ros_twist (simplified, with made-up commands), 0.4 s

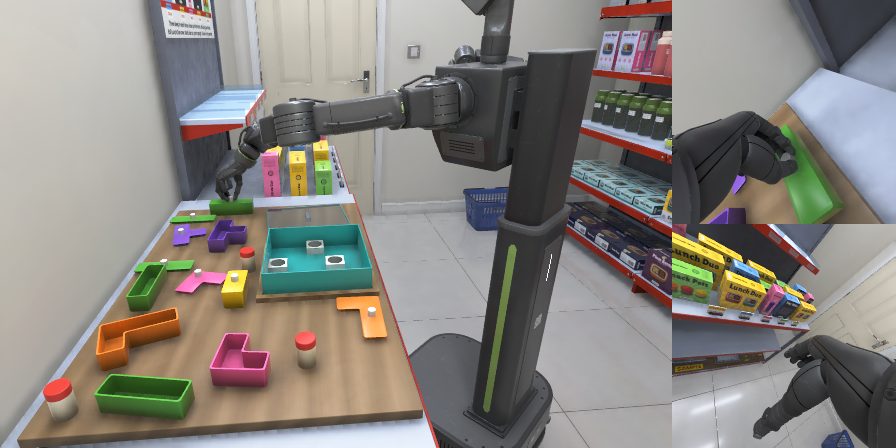R 416 -338 241, 0 0 -100, 100 0 0, 81, tips 13 -10 103, 18 89 104, 3 90 105, -11 90 102, -24 88 86. L 597 432 68, 0 1 -100, -68 -74 -1, 6, tips 13 -29 104, 20 -46 105, 5 -50 105, -8 -36 47, -18 -35 42. Base. Camera -459 1045 490, 65 -64 -40, -71 -71 -2

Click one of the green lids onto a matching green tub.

right_twist: {linear: {x: 0.002, y: 0.002, z: 0.000}, angular: {x: 0.00, y: 0.00, z: 0.00}}
right_gripper: {position: 0.081}
right_thumb: {thumb_x: 0.000, thumb_y: 0.000, thumb_z: 0.000}
right_index: {index_x: 0.000, index_y: 0.000, index_z: 0.000}
right_middle: {middle_x: 0.000, middle_y: 0.000, middle_z: 0.000}
right_ring: {ring_x: 0.000, ring_y: 0.000, ring_z: 0.000}
right_little: {little_x: 0.000, little_y: 0.000, little_z: 0.000}
left_twist: {linear: {x: 0.002, y: 0.002, z: 0.018}, angular: {x: 0.00, y: 0.00, z: 0.00}}
left_gripper: {position: 0.011}
left_thumb: {thumb_x: -0.002, thumb_y: 0.037, thumb_z: 0.010}
left_index: {index_x: 0.003, index_y: -0.020, index_z: 0.006}
left_middle: {middle_x: 0.001, middle_y: -0.025, middle_z: 0.007}
left_ring: {ring_x: 0.000, ring_y: 0.000, ring_z: 0.000}
left_little: {little_x: 0.000, little_y: 0.000, little_z: 0.000}
cmd_vel: {linear: {x: 0.000, y: 0.000}, angular: {z: 0.000}}
